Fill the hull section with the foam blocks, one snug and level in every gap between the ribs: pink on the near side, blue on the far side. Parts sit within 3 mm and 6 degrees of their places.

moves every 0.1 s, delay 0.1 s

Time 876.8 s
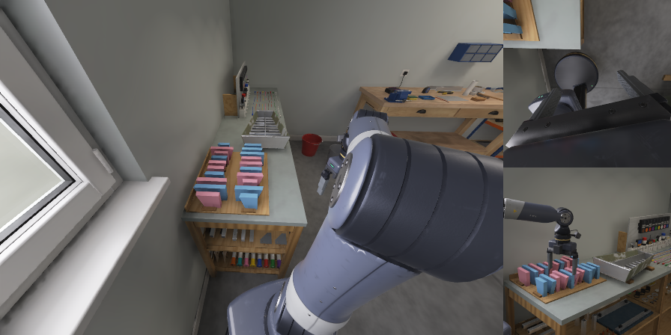C540 R566605348500600500597500525110e526527276

hold
R500497500
R500490500e500491500
R500482500e500482500
R500477500e500478500
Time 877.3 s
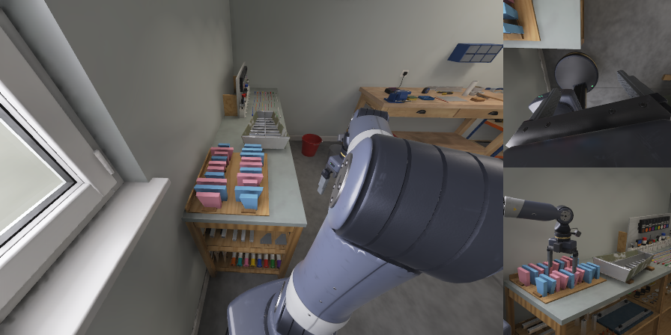C540 R566605348500600500597500525110e526527276

R500475500e500479499
R500477500e500479499
R500480500e500479500
R500485500e501479501
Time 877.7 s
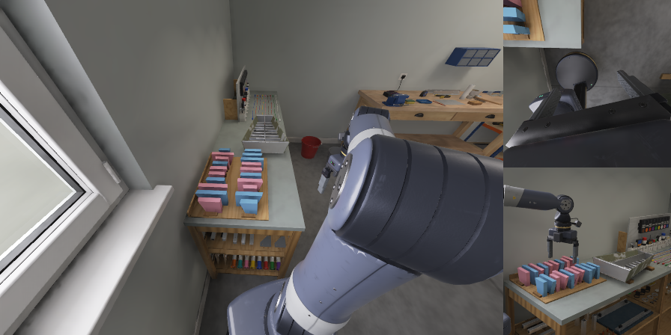C540 R566604348500600500597500525110e526528276

Re501486501
R500499499
hold
hold
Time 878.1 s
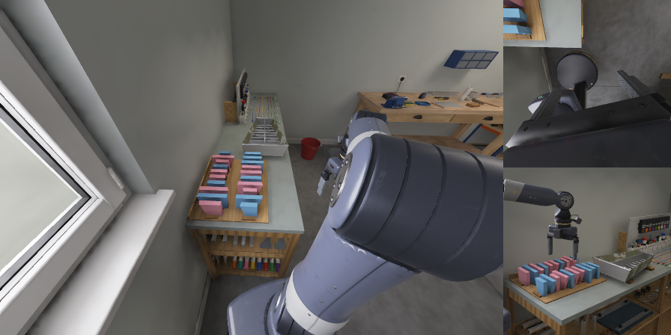C540 R566606348500600500597500525110e526527276

hold
hold
B499496504
B498489510
B496480518
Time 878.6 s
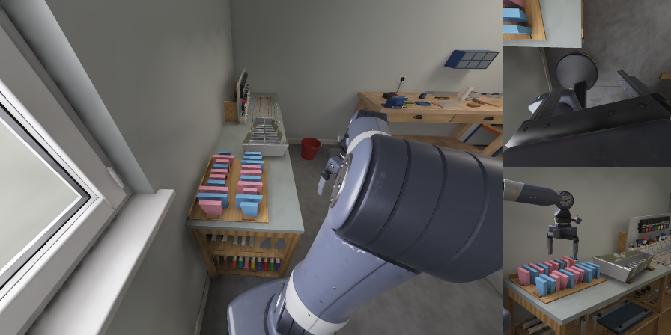C540 R566606348500600500597500525110e527527276

B495471526
B494463533
B493455540
B492450545
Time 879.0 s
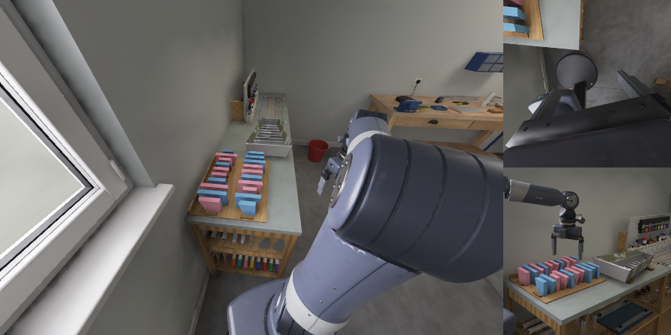C540 R566606348500600500597500525110e527527276

B492444550
B491439555
B491436558
B491434560
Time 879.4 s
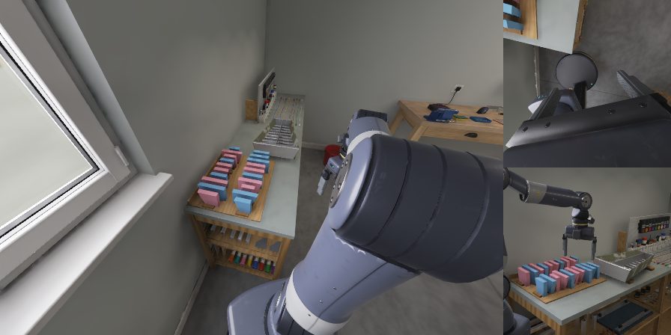C540 R566606348500600500597500525110e527527276

B491433561
R500500501 B490432562
B490432561
B491435559
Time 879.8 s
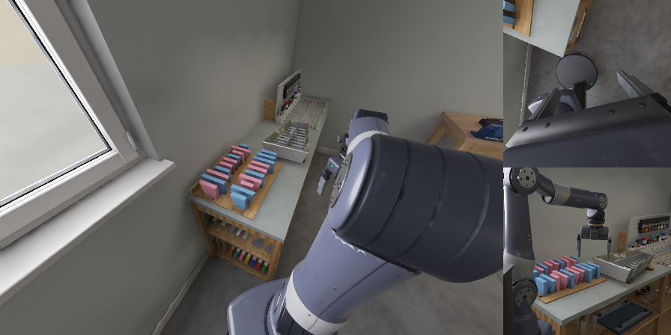C540 R566606348500600500597500525110e526527276

B491438556
B492443551
B492447548
B493454542
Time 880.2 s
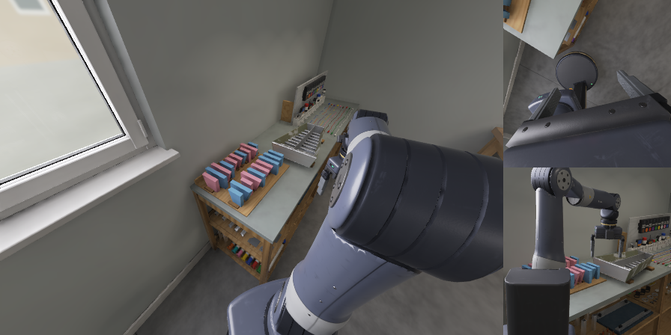C540 R566606348500600500597500525110e529527276

B494462534
B495469528
B496478521
B497486513
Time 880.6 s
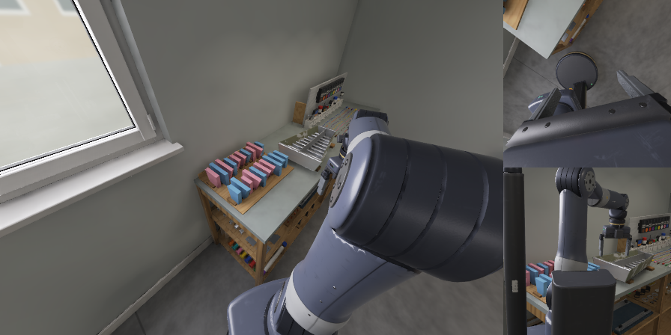C540 R566606348500600500597500525110e526527276

B499494506
B501494504
B502488508
B504478515
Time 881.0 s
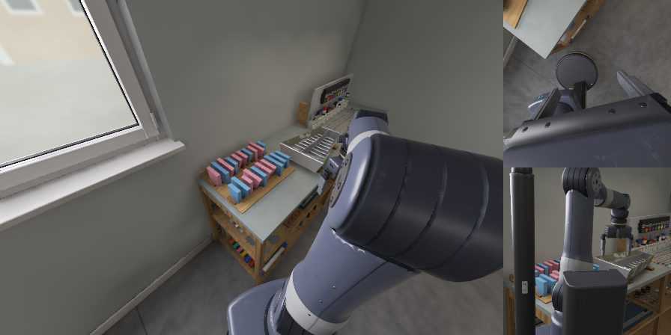C540 R566606348500600500597500525110e526527276

B506469521
B508461527
B509454533
B511448537
